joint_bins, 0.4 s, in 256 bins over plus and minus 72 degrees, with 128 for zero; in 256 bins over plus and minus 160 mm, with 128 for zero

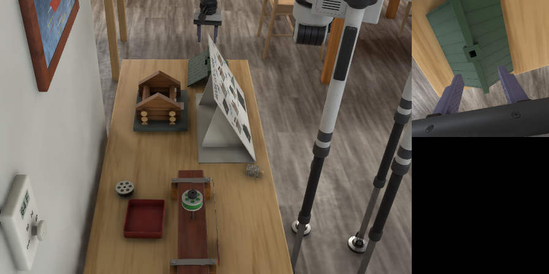R joints 80 101 -95 113 99 -81 -73, 659 -180 156, 0 1 -100, 97 25 0, 53. Torso joints 682. Base. Camera 119 1547 1094, 23 -75 -63, -95 -31 3

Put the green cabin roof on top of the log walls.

130 128 127 129 128 129 121 124 128 128 128 128
